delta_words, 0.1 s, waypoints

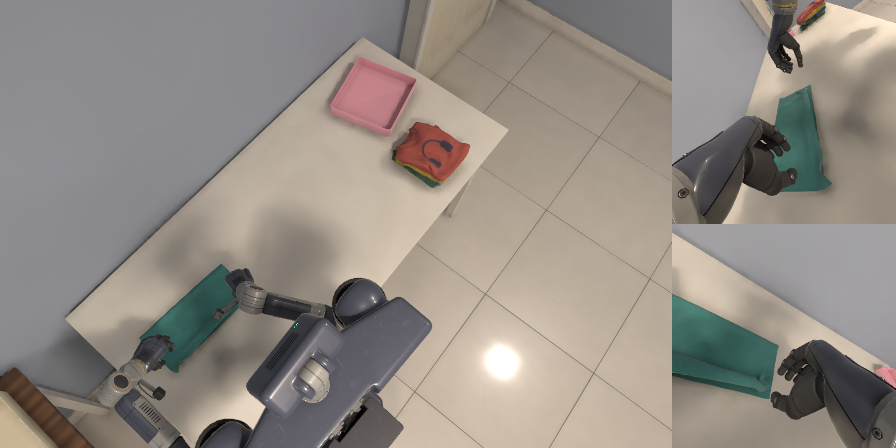R -271 1625 492, 0 100 0, -55 0 83, 26, tips 15 26 124, 21 67 125, 4 67 125, -12 68 122, -27 70 109. L -475 1625 290, 4 99 10, -36 11 -93, 26, tips 15 -26 124, 21 -68 125, 4 -68 126, -13 -68 122, -28 -70 109. Base. Camera 1747, 2 91 41, 100 -2 0

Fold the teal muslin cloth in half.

R open 1t500499500i500499500m500500500r500500500l500500500 L open 1t500501500i500500500m500500500r500499499l500500500 B500497506
